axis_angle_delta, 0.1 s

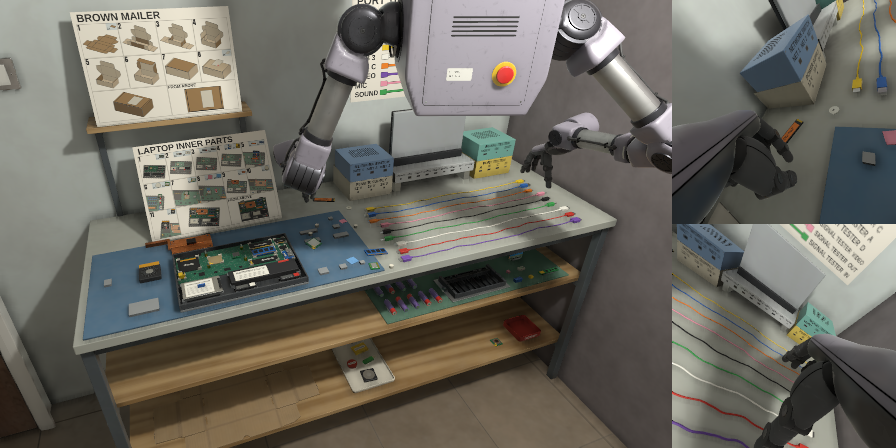R 320 -370 173, 0 0 -100, 97 25 0, 96, tips 15 -12 123, 26 105 124, 5 106 125, -16 106 122, -40 102 103. L 415 359 57, -1 -1 -100, -91 43 0, 3, tips 15 -33 124, 22 -60 125, 5 -43 74, -11 -40 66, -27 -38 59. Base. Camera -1025 301 814, 86 -2 -52, -2 -100 0

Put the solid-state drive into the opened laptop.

right position: 0.0 0.0 0.0; rotation: 0.99 0.02 0.13 0.1; thumb: 0.0 0.0 0.0; index: 0.0 0.0 0.0; middle: 0.0 0.0 0.0; ring: 0.0 0.0 0.0
left position: 2.1 -0.9 0.0; rotation: 0.04 -0.02 1.00 9.3; gripper: 0.3; thumb: -0.1 0.0 0.0; index: 0.0 0.0 0.0; middle: 0.0 0.0 0.0; ring: 0.0 0.0 0.0; little: 0.0 0.0 0.0
base: 0.0 0.0 0.0
